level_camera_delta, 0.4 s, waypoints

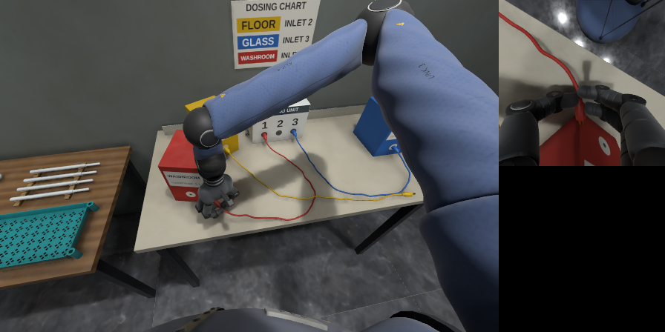R -107 629 355, -3 100 2, -81 -1 -58, 2, tips 0 -16 159, 15 2 159, -15 14 161. Base. Head 0 48. Camera 687, 0 75 66, 100 0 0

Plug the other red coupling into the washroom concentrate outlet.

R458496482501534501498t500518489i500487493m500484491 B500500500 E500500
